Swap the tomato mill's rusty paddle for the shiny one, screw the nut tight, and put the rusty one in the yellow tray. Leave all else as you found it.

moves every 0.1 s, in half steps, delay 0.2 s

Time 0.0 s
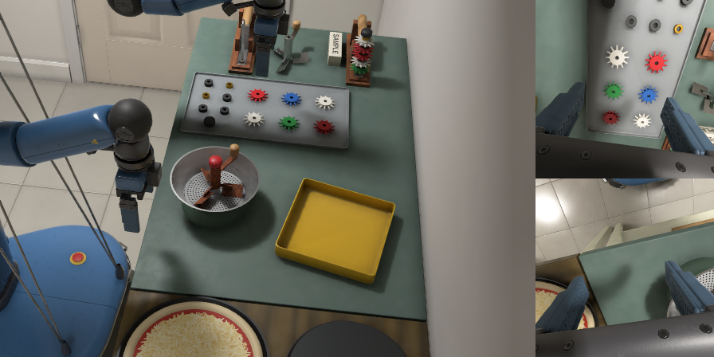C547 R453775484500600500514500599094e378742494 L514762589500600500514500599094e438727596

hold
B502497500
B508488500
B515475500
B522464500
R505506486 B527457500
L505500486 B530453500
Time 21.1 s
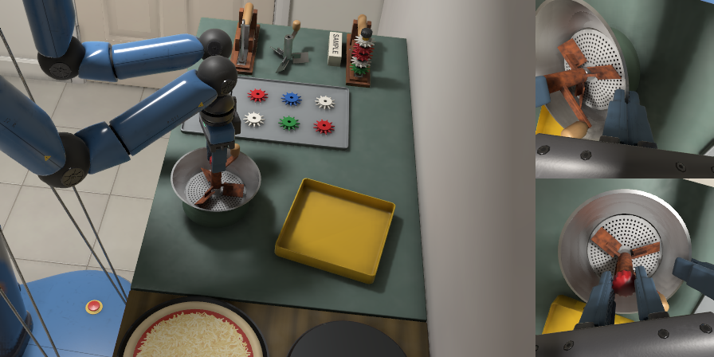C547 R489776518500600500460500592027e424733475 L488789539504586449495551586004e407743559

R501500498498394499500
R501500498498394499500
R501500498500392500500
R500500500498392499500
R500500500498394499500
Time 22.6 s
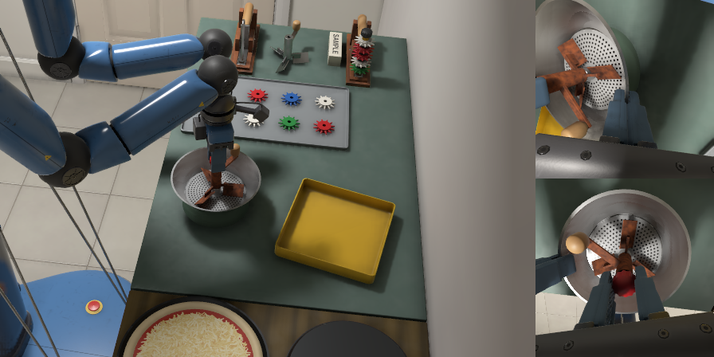C547 R489776518500600500529500404027e424733475 L488789539504586449495551586004e407743559

hold
R500500500500504500510
R500500500500514500509
R500500500500550500500
R500500500500588500500
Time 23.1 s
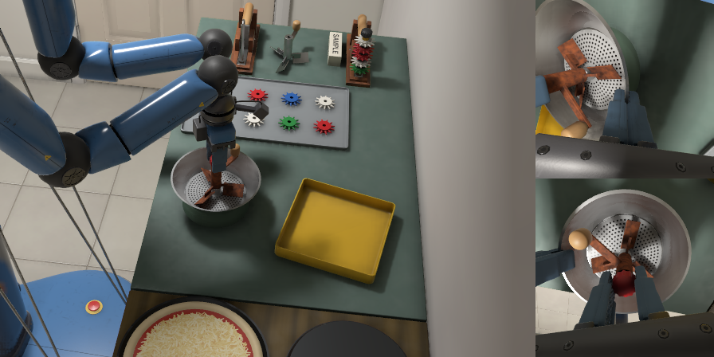C547 R489776518500600500529500404028e424733475 L488789539504586449495551586004e407743559

R498500499500604500500
R498500499500606500500
R500500500500606500500
R500500500500606500500
R500498500500606500500
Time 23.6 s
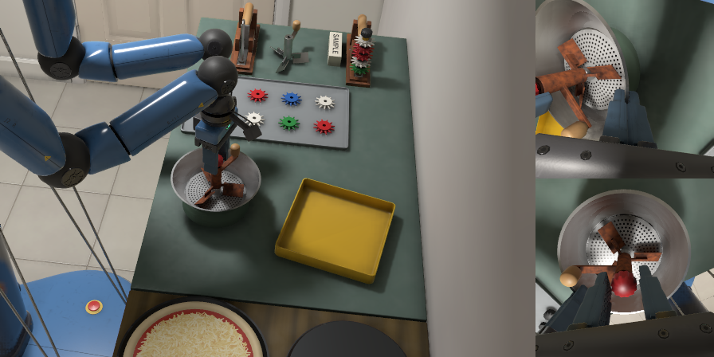C547 R489776518500600500448500415036e424733475 L488789539504586449495551586004e407743559

R500498500500606500500
R500500500500606500500
R500500500500606500500
R500500500500606500500
R500500500500606500500
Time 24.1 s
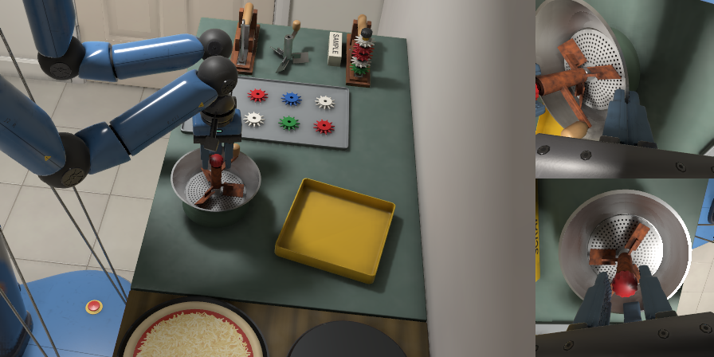C547 R489776518500600500400500500036e424733475 L488789539504586449495551586004e407743559

R500500500500606500500
R500498500500606500500
R498498499500606500500
R498500499500606500500
R500500500500606500500
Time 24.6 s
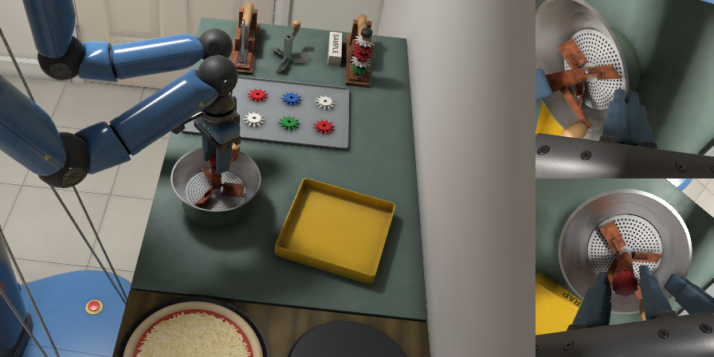C547 R489776518500600500457500590036e424733475 L488789539504586449495551586004e407743559

R500500500500606500500
R500500500500608500500
R500500500501608498500
R500498500501606498500
R498500499500606500500
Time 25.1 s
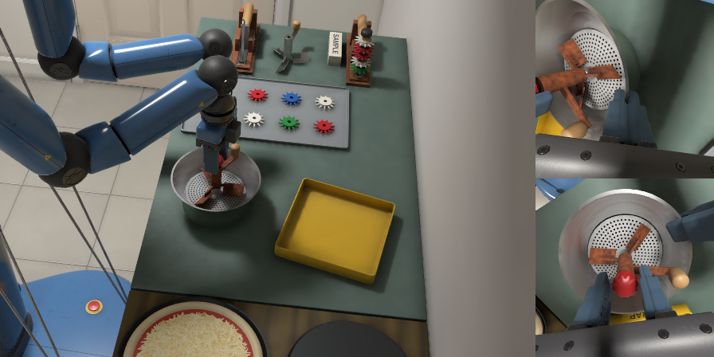C547 R489776518500600500555500583036e424733475 L488789539504586449495551586004e407743559

R501500498500606500500
R500500500500606500500
R500498500500606500500
R500498500501606498500
R500500500501606498500
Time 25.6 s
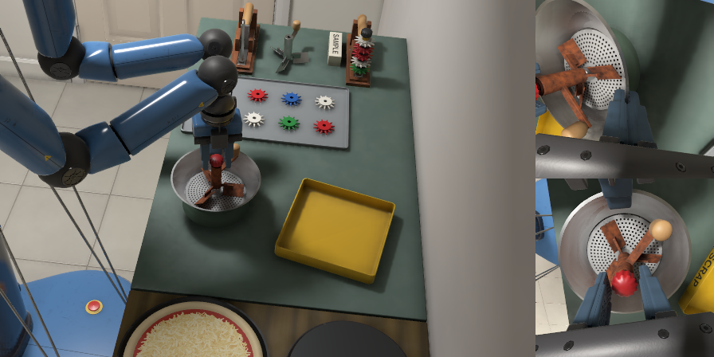C547 R489776518500600499600500507036e424733475 L488789539504586449495551586004e407743559

R500500500500600500486
R500500500500564500500
R500500500500518500500
R498500499500460500500
R498498499500414500500
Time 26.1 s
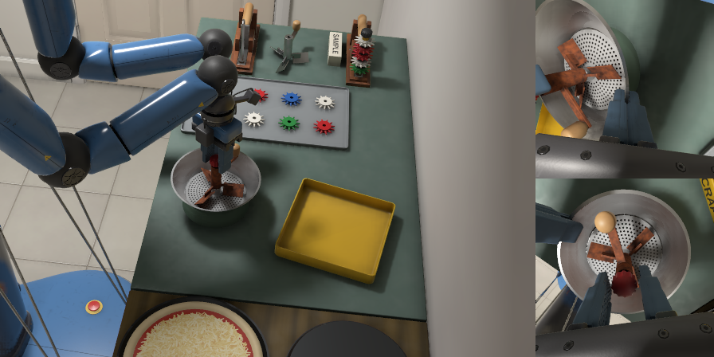C547 R489776518500600500575500434029e424733475 L488789539504586449495551586004e407743559

R500498500500396500500
R500498500500392500500
R500498500500392500495
R501498498500392500500
R501498498499392502500
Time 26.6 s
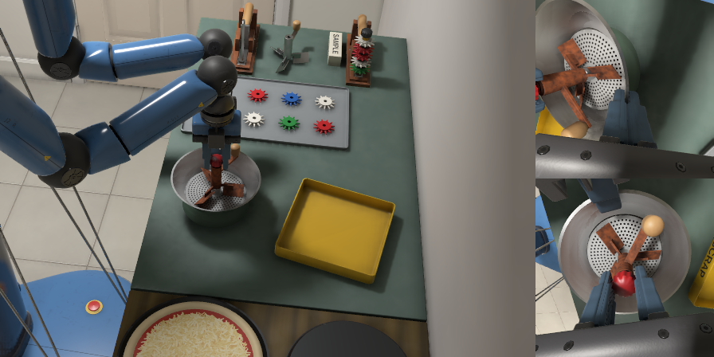C547 R489776518500600500598500522027e424733475 L488789539504586449495551586004e407743559

R500498500500392500500
R500498500500394500500
R501498498497394500500
R501498498498392499500
R498498499500392500500
